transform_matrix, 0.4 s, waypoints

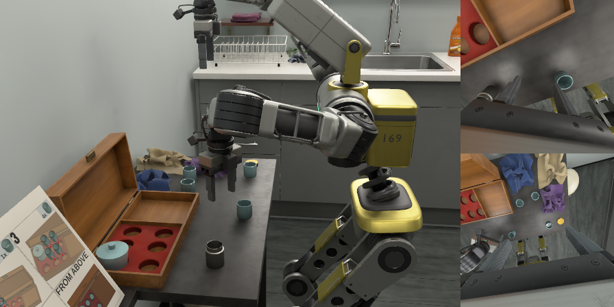R 439 -157 1181, 0 0 -100, 0 -100 0, 110. L 362 120 886, 0 0 -100, -61 -80 0, 63. Base. Camera 178 1212 1452, 13 -91 -38, -99 -13 -3
right matrix: 1.000 0.000 0.000 0.439 0.000 -1.000 0.000 -0.157 0.000 0.000 -1.000 1.181; gripper: 0.110
left matrix: 0.795 -0.606 0.004 0.362 -0.606 -0.795 0.001 0.120 0.003 -0.003 -1.000 0.886; gripper: 0.063
base: 0.000 0.000 0.000

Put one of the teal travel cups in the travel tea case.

right matrix: 1.000 -0.001 0.000 0.439 -0.001 -1.000 0.000 -0.157 0.000 0.000 -1.000 1.181
left matrix: 0.714 -0.700 -0.001 0.315 -0.700 -0.714 0.000 0.071 0.000 0.001 -1.000 0.874
